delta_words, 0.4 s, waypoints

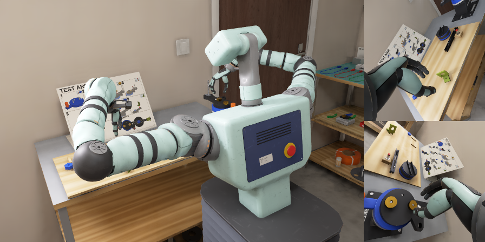R 155 497 1439, 0 100 0, -100 0 6, 34, tips 13 16 104, 17 63 106, 3 62 105. L -249 462 984, 0 100 0, 8 0 -100, 32, tips 12 -17 105, 20 -62 106, 6 -62 105. Base. Camera 692, -2 41 91, 100 5 0

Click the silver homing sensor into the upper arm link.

R up 4 tipaway 0 open 2t500498500i500502501m500500500 L right 0 tipaway 0 open 1t500501500m500500500 B500499500
